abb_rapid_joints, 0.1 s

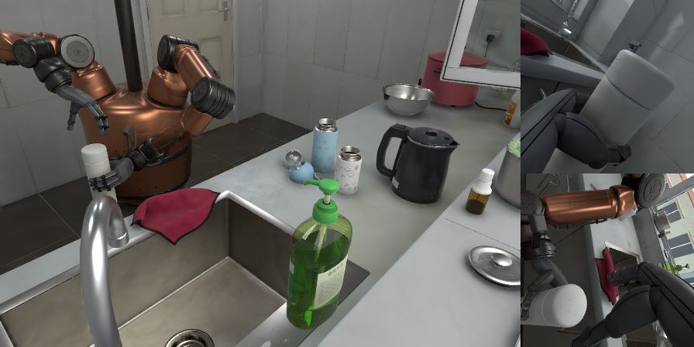R joints 46 58 81 127 102 -46 171, 391 -11 168, 17 -1 -98, 13 99 1, 81, tips 13 -10 103, 18 89 104, 3 90 105, -11 90 102. L joints 29 83 15 131 -45 -87 34, 396 -25 22, 37 -92 -10, -93 -37 1, 43, tips 12 -12 104, 17 -67 104, 3 -68 105, -10 -70 102. Torso joints 139. Camera 1316 421 575, -86 2 -50, 2 100 2
T_ROB_R: MoveAbsJ [45.9,58.2,81.2,126.9,102.2,-46.0,170.9], vmax, fine, tool0;
T_ROB_R: g_MoveTo 80.6;
T_ROB_R: Set_thumb [12.6,-10.4,103.3];
T_ROB_R: Set_index [17.8,89.0,104.3];
T_ROB_R: Set_middle [3.3,89.6,105.3];
T_ROB_R: Set_ring [-10.6,89.9,102.2];
T_ROB_L: MoveAbsJ [28.7,83.4,14.8,130.8,-44.8,-86.5,33.9], vmax, fine, tool0;
T_ROB_L: g_MoveTo 43.1;
T_ROB_L: Set_thumb [12.3,-11.7,103.6];
T_ROB_L: Set_index [17.2,-67.3,104.2];
T_ROB_L: Set_middle [3.3,-67.6,105.0];
T_ROB_L: Set_ring [-10.4,-70.3,101.9];
Set_torso [139.1];

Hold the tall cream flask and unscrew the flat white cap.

T_ROB_R: MoveAbsJ [44.8,59.3,77.5,123.8,107.1,-45.6,171.9], vmax, fine, tool0;
T_ROB_L: MoveAbsJ [28.7,83.0,14.9,131.2,-44.5,-86.4,33.8], vmax, fine, tool0;
T_ROB_L: g_MoveTo 28.6;
T_ROB_L: Set_thumb [15.3,-50.8,90.6];
T_ROB_L: Set_index [16.7,-43.1,98.7];
T_ROB_L: Set_middle [3.3,-54.0,100.9];
T_ROB_L: Set_ring [-9.7,-62.7,101.0];
Set_torso [137.9];
